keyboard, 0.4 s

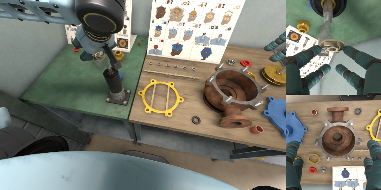R 365 169 211, 0 100 0, -98 0 21, 112, tips 19 -66 131, 19 66 131, -19 66 131, -19 -66 131. L -153 232 317, -43 74 52, -77 0 -64, 36, tips 18 24 131, 19 -28 131, -19 -13 128, -19 12 128. Base. Camera 1289, 0 85 53, 100 0 0

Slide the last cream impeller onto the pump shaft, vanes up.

R> d1 L> d20 r4 s16 e1 x15
